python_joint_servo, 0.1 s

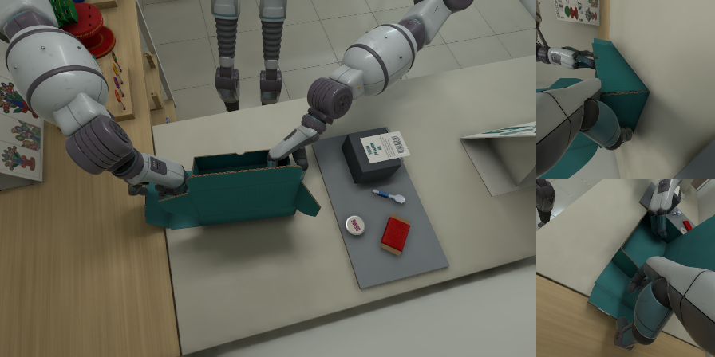R joints 75 34 -74 74 84 -72 -68, 756 -176 873, 15 -29 -94, -16 93 -32, 35, tips 22 20 139, 23 96 139, 8 54 93. L joints 45 46 -58 103 27 -31 -35, 716 153 847, 75 17 -64, -18 98 5, 4, tips 21 -46 152, 30 -71 154, 6 -71 154. Torso joints 547. Base. Camera 1036 75 1633, -40 2 -92, -4 100 4
right.servo_j([1.304, 0.601, -1.289, 1.291, 1.459, -1.251, -1.190])
right.gripper.move(0.035)
right.move_thumb(0.022, 0.020, 0.139)
right.move_index(0.023, 0.096, 0.139)
right.move_middle(0.008, 0.054, 0.093)
left.servo_j([0.782, 0.807, -1.018, 1.801, 0.464, -0.544, -0.617])
left.gripper.move(0.004)
left.move_thumb(0.021, -0.046, 0.152)
left.move_index(0.030, -0.071, 0.154)
left.move_middle(0.006, -0.071, 0.154)
torso.move(0.547)
base.move(0.000, 0.000, 0.000)

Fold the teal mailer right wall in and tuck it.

right.servo_j([1.266, 0.617, -1.227, 1.207, 1.620, -1.230, -1.333])
right.gripper.move(0.020)
right.move_thumb(0.023, 0.026, 0.137)
right.move_index(0.023, 0.095, 0.139)
left.servo_j([0.754, 0.793, -0.999, 1.796, 0.391, -0.534, -0.610])
left.gripper.move(0.000)
left.move_thumb(0.024, -0.063, 0.146)
left.move_index(0.029, -0.062, 0.150)
left.move_middle(0.006, -0.065, 0.152)
torso.move(0.545)
